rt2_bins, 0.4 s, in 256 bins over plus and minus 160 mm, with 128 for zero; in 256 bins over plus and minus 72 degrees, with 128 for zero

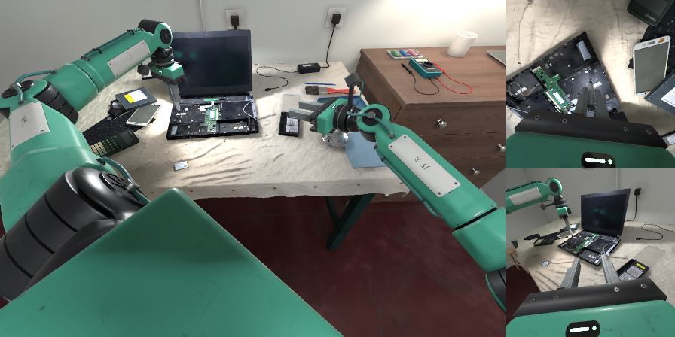R 609 333 189, -1 97 -26, 100 0 0, 40. L 471 757 110, 1 -2 -100, -17 99 -2, 12. Camera 112 55 578, 48 44 -76, 67 -74 0

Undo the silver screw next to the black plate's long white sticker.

0 128 128 128 128 128 128 161 128 127 128 128 129 199 254
